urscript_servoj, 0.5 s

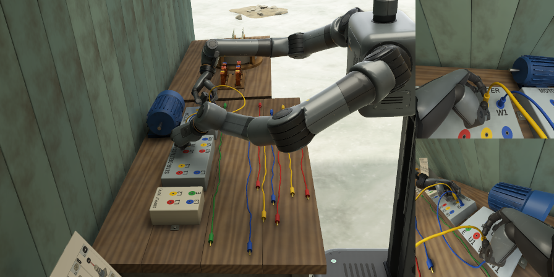R joints 41 52 -26 70 101 -78 -1, 617 -266 93, -45 51 -74, 86 46 -21, 0, tips 15 34 108, 25 56 111, 6 45 63, -14 43 56. L joints 62 45 -79 92 37 -35 114, 670 -14 76, 3 -67 -74, -97 -21 14, 0, tips 16 -34 108, 25 -56 110, 6 -45 63, -14 -43 57. Torso joints 650. Base. Camera 359 1354 814, 15 -87 -47, -99 -12 -10
servoj([0.7119, 0.9029, -0.4476, 1.2226, 1.7565, -1.3669, -0.0168]) # right
rq_move(255) # right
set_thumb([0.015, 0.034, 0.108]) # right
set_index([0.025, 0.056, 0.111]) # right
set_middle([0.006, 0.045, 0.063]) # right
set_ring([-0.014, 0.043, 0.056]) # right
servoj([1.0811, 0.7824, -1.3855, 1.6057, 0.6472, -0.6037, 1.9851]) # left
rq_move(254) # left
set_thumb([0.016, -0.034, 0.108]) # left
set_index([0.025, -0.056, 0.110]) # left
set_middle([0.006, -0.045, 0.063]) # left
set_ring([-0.014, -0.043, 0.057]) # left
set_torso([0.650])
set_base([0.000, 0.000, 0.0000])

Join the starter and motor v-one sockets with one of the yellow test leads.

servoj([0.7091, 0.8966, -0.4488, 1.2132, 1.7543, -1.3637, -0.0275]) # right
set_thumb([0.019, 0.048, 0.101]) # right
set_index([0.024, 0.042, 0.101]) # right
servoj([1.0727, 0.7746, -1.3856, 1.5965, 0.6365, -0.5998, 1.9862]) # left
rq_move(255) # left
set_thumb([0.020, -0.046, 0.102]) # left
set_index([0.024, -0.043, 0.102]) # left
set_ring([-0.014, -0.044, 0.056]) # left
set_base([0.000, 0.000, -0.0002])
